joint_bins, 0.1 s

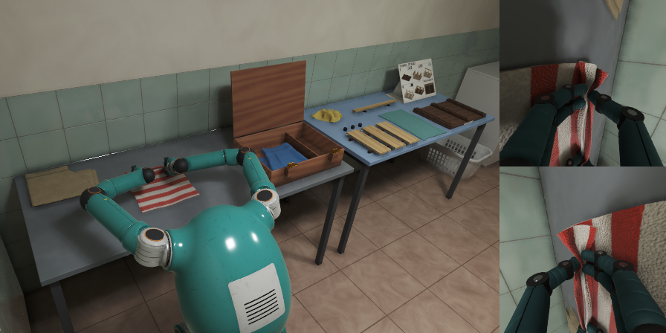R joints 120 50 -87 91 36 -65 -93, 749 -83 30, 83 -1 -55, -55 1 -83, 0, tips 0 -11 145, 12 6 146, -12 5 145. L joints 121 51 -89 92 -143 63 87, 746 84 27, 83 0 -56, 56 0 83, 1, tips 0 16 146, 12 -1 144, -12 -2 144. Torso joints 298. Base. Camera -794 521 1153, 67 -49 -55, -55 -83 8

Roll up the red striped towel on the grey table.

128 128 128 128 128 128 128 0 128 128 128 128 128 128 128 128 128 128 128 128 128 128 128 128 0 128 128 128 128 128 128 128 128 128 128 128 128 128
